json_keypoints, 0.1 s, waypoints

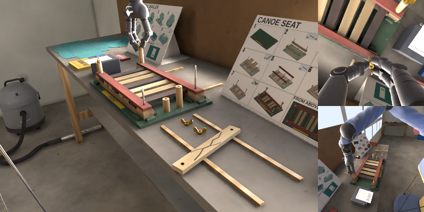R 783 170 965, -1 0 -100, -43 90 0, 2, tips 0 -15 176, 15 7 177, -15 12 178. Base. Camera 256 -957 1244, 42 80 -43, 86 -50 -8
{"arm": {"points": [784.5, 170.7, 1084.9, 788.0, 160.1, 964.9, 778.3, 180.3, 964.9], "thumb": [0.0, -15.0, 175.7], "index": [15.2, 7.4, 176.7], "middle": [-15.2, 12.3, 178.3]}, "base": [0.0, 0.0, 0.000]}

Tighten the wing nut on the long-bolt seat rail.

{"arm": {"points": [784.3, 171.5, 1084.9, 783.5, 160.9, 965.0, 783.7, 180.9, 964.9], "thumb": [0.0, 1.1, 168.2], "index": [15.2, -3.0, 171.9], "middle": [-15.2, -5.1, 170.4]}, "base": [0.1, 0.1, 0.001]}
